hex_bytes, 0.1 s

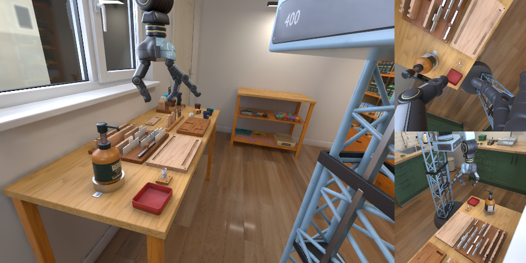R -119 130 614, 4 100 2, 97 -4 22, 52, tips 0 -39 175, 30 125 156, 0 36 178, -30 125 156. Camera 454, 3 38 93, 100 -7 0

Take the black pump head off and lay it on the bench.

7F170D82F800804718A7E800800800800800800800800800800800800
